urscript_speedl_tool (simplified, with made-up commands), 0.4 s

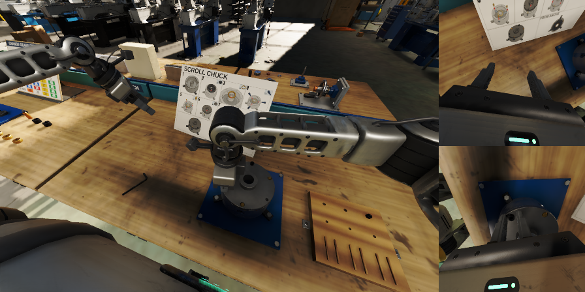R 16 382 208, 0 100 0, 13 0 99, 22. L -256 283 459, 42 86 28, 56 0 -83, 70. Base. Head 19 47. Camera 492, 0 73 68, 100 0 0

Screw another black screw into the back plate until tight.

right: speedl(in_tool([0.001, 0.000, -0.002, 0.00, 0.01, -2.09]), a=5)
right: rq_move(205)
left: speedl(in_tool([0.000, 0.000, 0.000, 0.00, 0.00, 0.00]), a=5)
left: rq_move(93)
set_base([0.000, 0.000, 0.000])
set_head([0.00, 0.00])
